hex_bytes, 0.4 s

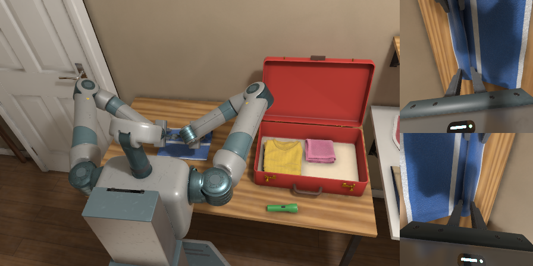R -135 1245 1187, 13 74 67, 13 -68 72, 24. L -304 1244 1212, 12 74 66, -14 67 -73, 27. Base. Camera 2050, -8 72 69, 99 11 0

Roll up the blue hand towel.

7FB8887A2B05801801BFB7FF76B79D4F780B800C12800800800
